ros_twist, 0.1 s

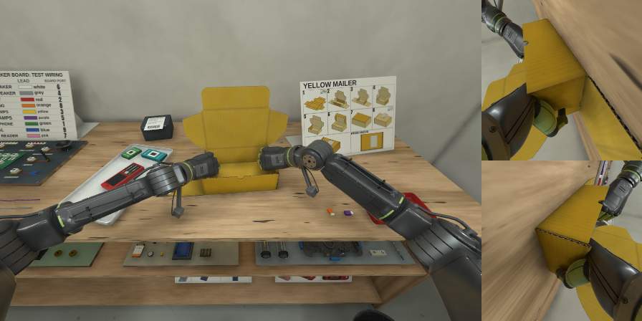R 637 -105 37, 82 -5 -58, -6 98 -17, 5, tips 13 38 122, 21 58 124, 4 56 125, -12 55 121, -28 57 109. L 615 121 43, 88 16 -45, -18 98 0, 0, tips 16 -37 106, 19 -51 108, 7 -45 63, -10 -43 56, -22 -42 51. Base. Head 0 39. Camera 103 1 473, 78 0 -63, 0 -100 0

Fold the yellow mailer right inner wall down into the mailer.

right_twist: {linear: {x: 0.001, y: -0.007, z: -0.014}, angular: {x: -0.14, y: 0.00, z: 0.01}}
right_gripper: {position: 0.000}
right_thumb: {thumb_x: -0.001, thumb_y: -0.014, thumb_z: 0.010}
right_index: {index_x: 0.000, index_y: 0.000, index_z: 0.000}
right_middle: {middle_x: 0.000, middle_y: 0.000, middle_z: 0.000}
right_ring: {ring_x: 0.000, ring_y: 0.000, ring_z: 0.000}
right_little: {little_x: 0.000, little_y: 0.000, little_z: 0.000}
left_twist: {linear: {x: 0.000, y: 0.000, z: 0.000}, angular: {x: 0.00, y: 0.00, z: 0.00}}
left_gripper: {position: 0.000}
left_thumb: {thumb_x: 0.000, thumb_y: 0.000, thumb_z: 0.000}
left_index: {index_x: 0.000, index_y: 0.000, index_z: 0.000}
left_middle: {middle_x: 0.000, middle_y: 0.000, middle_z: 0.000}
left_ring: {ring_x: 0.000, ring_y: 0.000, ring_z: 0.000}
left_little: {little_x: 0.000, little_y: 0.000, little_z: 0.000}
cmd_vel: {linear: {x: 0.000, y: 0.000}, angular: {z: 0.00}}
head: {pan: 0.00, tilt: 0.00}
